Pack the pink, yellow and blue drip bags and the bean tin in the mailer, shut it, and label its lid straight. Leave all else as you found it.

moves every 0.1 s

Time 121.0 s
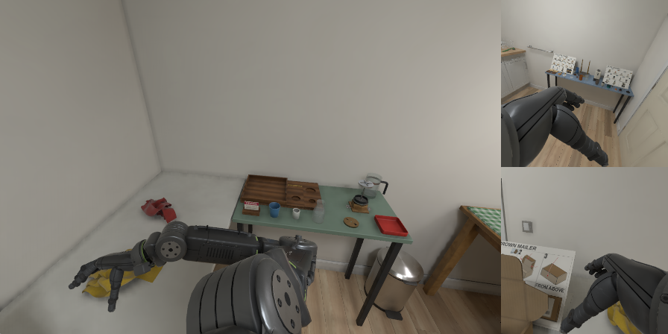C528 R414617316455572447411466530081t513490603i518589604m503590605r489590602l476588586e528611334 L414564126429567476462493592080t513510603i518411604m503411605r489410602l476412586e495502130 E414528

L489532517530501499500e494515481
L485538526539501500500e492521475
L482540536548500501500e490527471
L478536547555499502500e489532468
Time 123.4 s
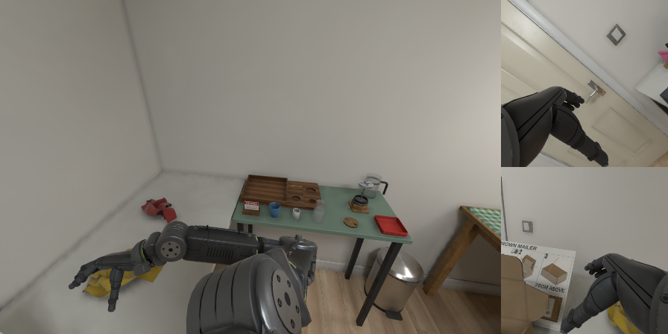C528 R415617316455572448411466530081t513490603i518589604m503590605r489590602l476588586e528611334 L365598108465593504592536486080t513510603i518411604m503410605r490410602l476412586e474584104 E414528

L500558530560490482500e480558529
L500550532553491484500e483549529
L501544531547493485500e487542528
L501536529540495487500e489534526
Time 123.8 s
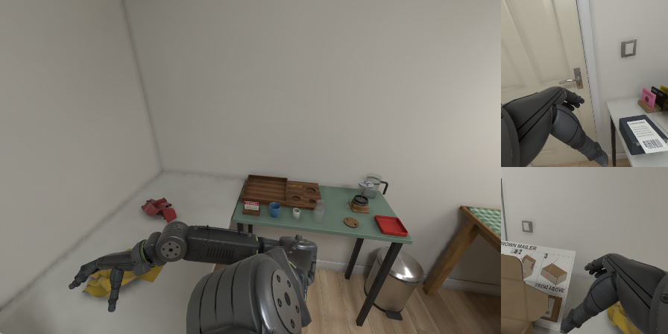C528 R415617316455572448411466530081t513490603i518589604m503590605r489590602l476588586e528611334 L365616121479578559598516513080t513510603i518411604m503410605r490410602l476412586e468602114 E414528

L501529525533496489500e491527523
L501522521525497491500e493521519
L502515515518498494500
L502509510511499496500
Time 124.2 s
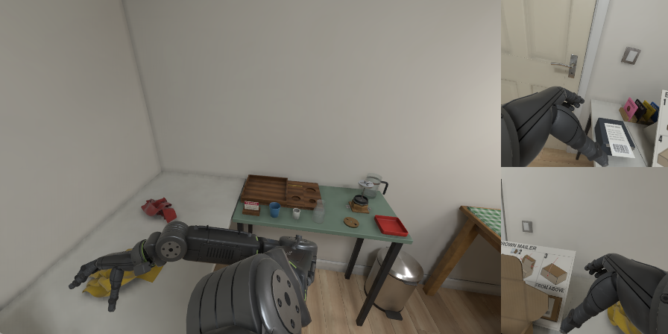C528 R415617316455572448411466530081t513490603i518589604m503590605r489590602l476588586e528611334 L366623128484559579598501519080t513510603i518411604m503410605r490410602l476412586e465610120 E414528

hold
hold
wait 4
L502498500
hold
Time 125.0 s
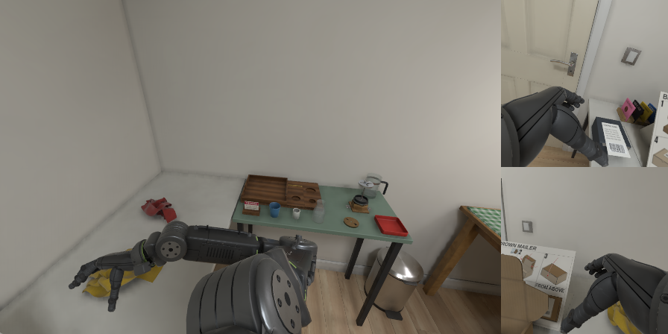C528 R415617316455572448411466530081t513490603i518589604m503590605r489590602l476588586e528611334 L366623129484557580598500520080t513510603i518411604m503410605r490410602l476412586e465611121 E414528

hold
hold
hold
E507501
E523503
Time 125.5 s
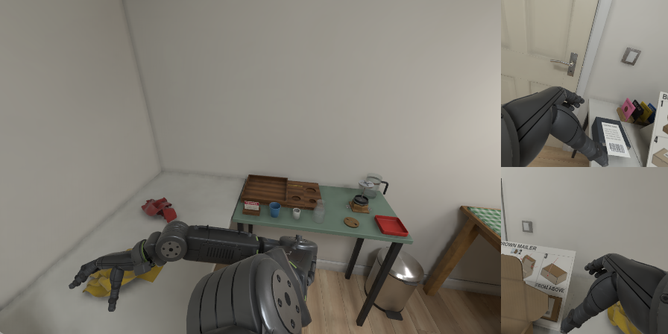C528 R415617316454572448411466531081t513490603i518589604m503590605r489590602l476588586e529611334 L365623130485557580598500519080t513510603i518411604m503410605r490410602l476412586e465611121 E414528

E545505
E571508
E596510
E620513
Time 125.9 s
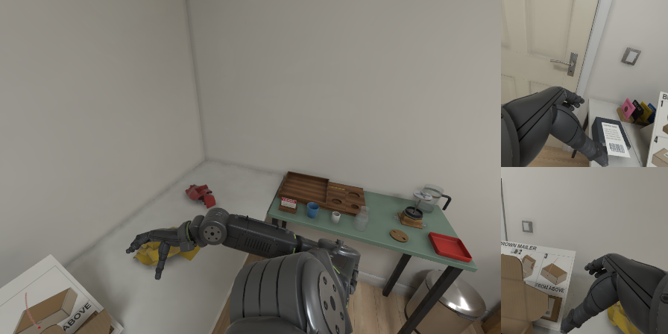C530 R440617335442572461422466552081t513490603i518589604m503590605r489590602l476588586e555610323 L345622167506557582600500493080t513510603i518411604m503410605r490410602l476412586e439611134 E429530

E640515
E656517
L501499499 E668518
E676519
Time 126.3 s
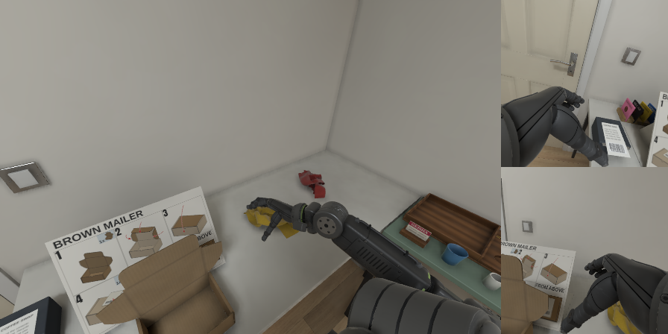C534 R516615349431572503469466589081t513490603i518589604m503590605r489590602l476588586e601609272 L339621272553557562576500435080t513510603i518411604m503410605r490410602l476412586e395609189 E466534

E679520
E677519
E670519
E659517
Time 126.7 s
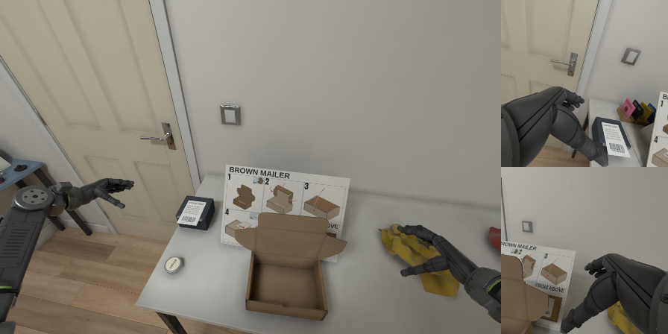C539 R596613305452572550539466586081t513490603i518589604m503590605r489590602l476588586e603607190 L415619371582557508510500400080t513510603i518411604m503410605r490410602l476412586e397607273 E510538

E643516
E624513
E601511
E575508
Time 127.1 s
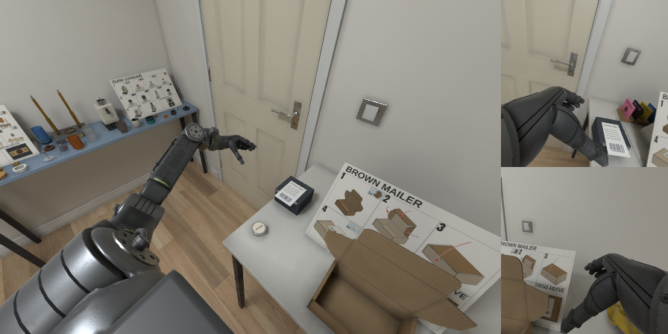C542 R621612247484572567576466555081t513490603i518589604m503590605r490590602l476588586e570606144 L497618395575557466459500409080t513510603i518411604m503410605r490410602l476412586e433606319 E540542

E548505
hold
hold
hold
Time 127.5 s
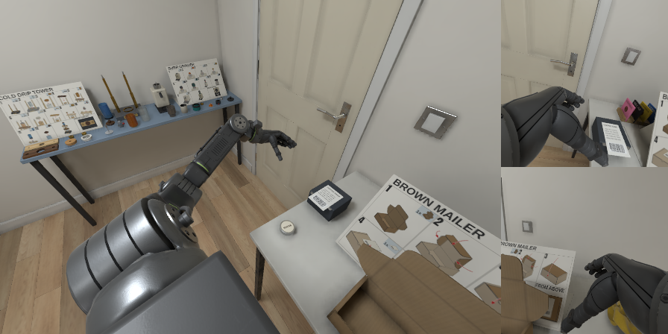C543 R622612221499572569586466537081t513490603i518589604m503590605r489590602l476588586e550605131 L533617392566557451440500420080t513510603i518411604m503410605r490410602l476412586e454605331 E552543

hold
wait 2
L496499498501500500500m500501500r500501500
L478499493506497504500t500494501i500506501m500506500r500506500l500504502
L458498487511494508500t500489501i500511501m500512500r500512500l500509504
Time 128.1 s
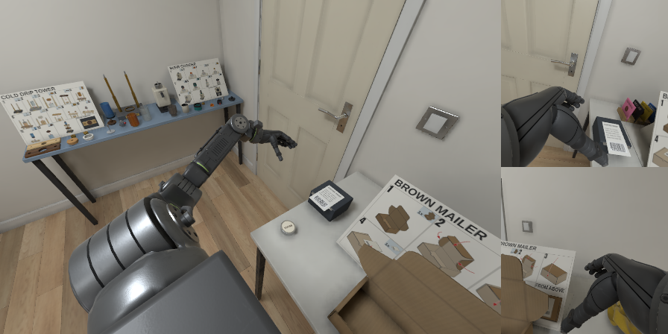C543 R622612220499572569587466537081t513490603i518589604m503590605r489590602l476588586e550605131 L531617392565559453441500419080t513509604i518413605m503412605r490412602l476413586e452606330 E552543

L443496481514492511500t500488501i500513501m500512500r500512500l500508504
L438495479516492512500t500488500i500511500m500512500r500512500
L438496479516492512500t500488500i500511500m500512500r500512500l500507502
L439497480516492512500t500489500i500510500m500512500r500512500l500509502
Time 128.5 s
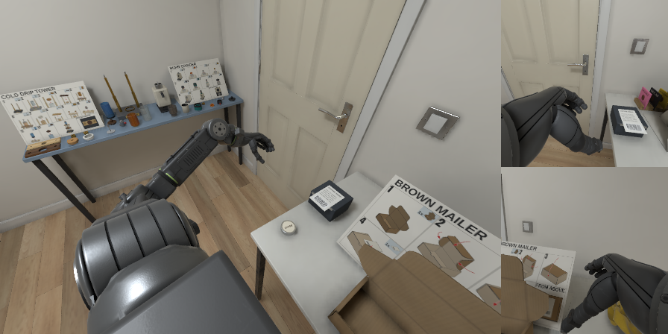C543 R622611221499572569586466537081t513490603i518589604m503590605r490590602l476588586e550605131 L511617386560575472449509414052t513493605i518429606m503429605r490428602l477423591e432605319 E552543

L439497480516492512500t500496500i500501500m500501500r500505500l500509501
L438498480515492513500t501483497i500508499m500504499r500504500l500509500
L438498479515491513500t500498500i500504500m500504500l500503500
L438498480515491513500t500499500i500502500m500501500l500503500
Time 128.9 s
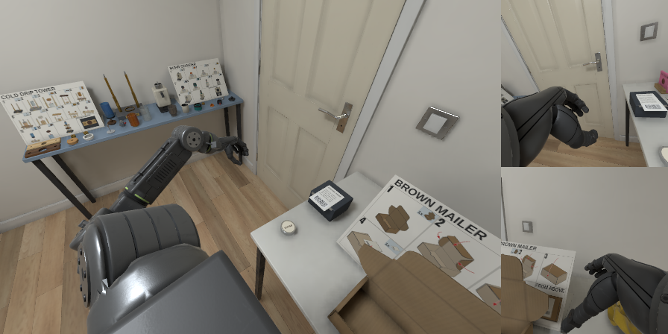C543 R622612221499572569586466537081t513490603i518589604m503590605r489590602l476588586e550605131 L490616380550586493457518412031t513480604i518437605m503435605r490436602l477434592e420607303 E552543

L438498480516491513500t501487497i500509498m500505499r500501500
L438499480516491513500t500501500i500501500m500501500
L438499480516491513500
L438500480515491513500
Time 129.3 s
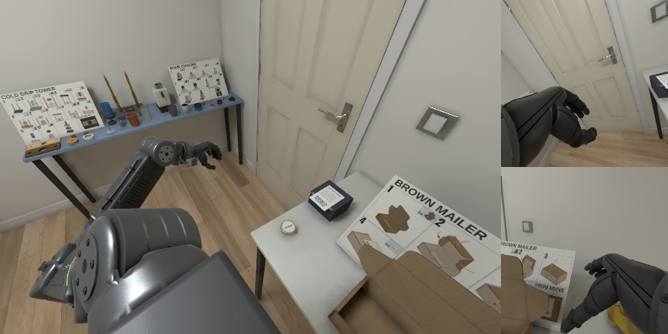C543 R622612221499572569586466537081t513490603i518589604m503590605r489590602l476588586e550605131 L468616374537592516463530412029t513480604i518439605m503437605r490437602l477435592e414609284 E552543

L438500480515491513500i500498500
L438500480516491513500
L438500480516491513500
L442500482515491512500
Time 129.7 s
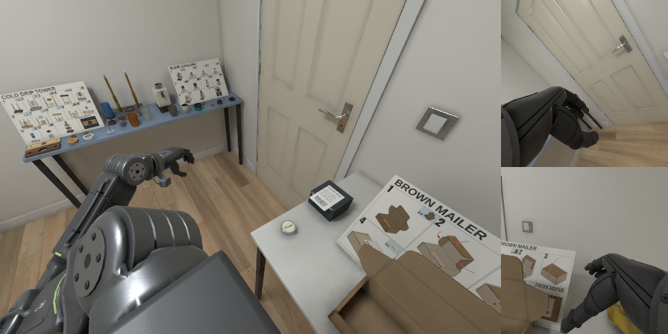C543 R622612221499572569586466537081t513490603i518589604m503590605r489590602l476588586e550605131 L449615369522591534466540415034t513484604i518438605m503437605r490437602l477435592e414608264 E552543

L459501487510494508500
hold
R500500501
L499501501
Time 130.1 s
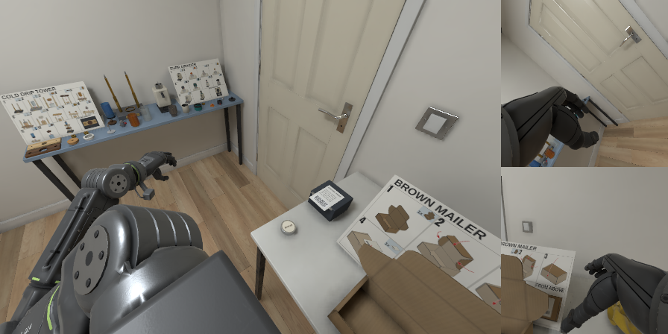C543 R622612221499572570586466537081t513490603i518589604m503590605r489590602l476588586e551606132 L436615365512588545468547418034t513484604i518437605m503437605r490437602l477435592e415607256 E552543

hold
hold
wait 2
L501501501
hold
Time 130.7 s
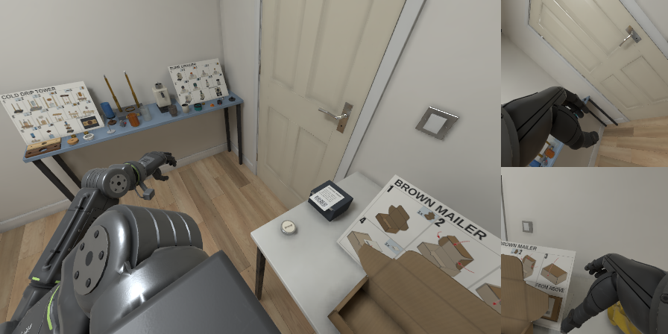C543 R622612221499572569586466537081t513490603i518589604m503590605r490590602l476588586e550606132 L436616365512588545468547417034t513484604i518437605m503437605r490437602l477435592e415607256 E552543

hold
hold
hold
B499502498
B497505493
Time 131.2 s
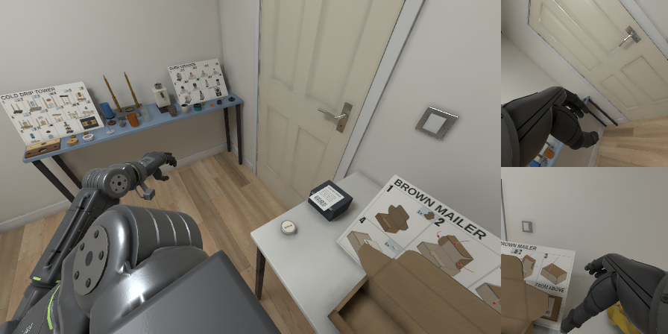C543 R622612221499572570587466537081t513490603i518589604m503590605r489590602l476588586e550606132 L436616365512588545468547417034t513484604i518437605m503437605r490437602l477435592e415607256 E552543

B495508488
B493512483
B491515479
B489519474
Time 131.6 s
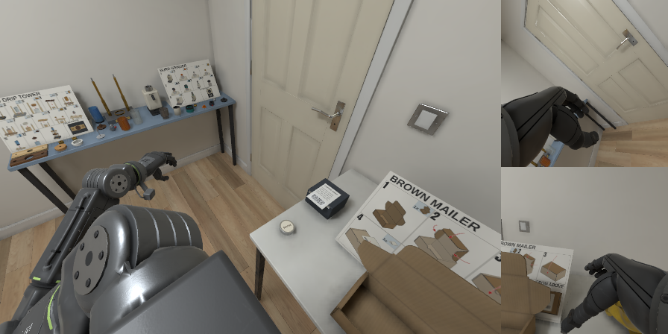C543 R622612221499572570587466537081t513490603i518589604m503590605r490590602l476588586e552606132 L436616365511588545468546417034t513484604i518437605m503437605r490437602l477435592e415607255 E552543

B487522469
B485525464
B483529460
B482532456
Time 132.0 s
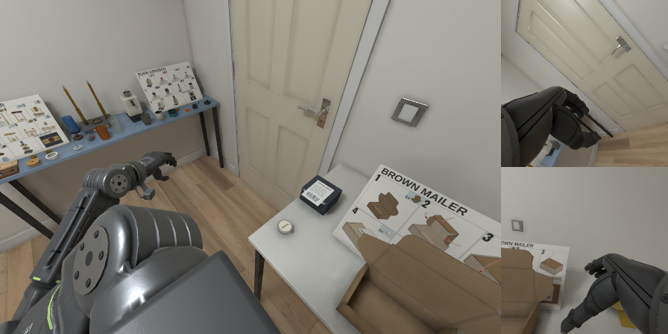C543 R622612221499572570587466537081t513490603i518589604m503590605r490590602l476588586e553606132 L436615366511588545468547417034t513484604i518437605m503437605r490437602l477435592e416607255 E552543

B480535452
B479538447
B477541443
B476544440
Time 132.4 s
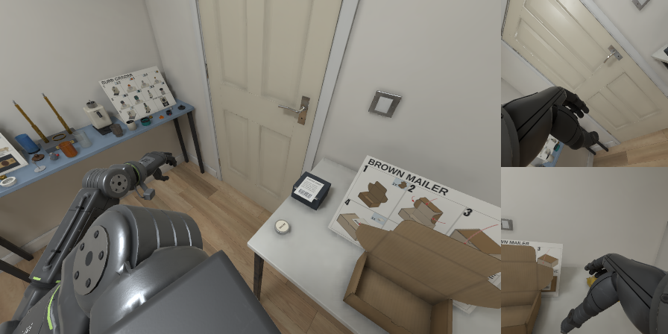C543 R622612221499572570587466537081t513490603i518589604m503590605r489590602l476588586e555606132 L436616365511588545468546417034t513484604i518437605m503437605r490437602l477435592e416607254 E552543

B475546437
B474549433
B472551430
B471553427
